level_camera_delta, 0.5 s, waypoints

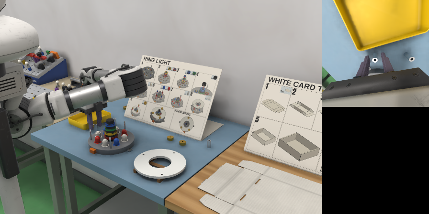R -292 641 1350, 0 100 0, 70 0 72, 33. Base. Camera 668, -1 38 92, 100 2 0

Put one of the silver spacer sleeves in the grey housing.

R500496499500499500467
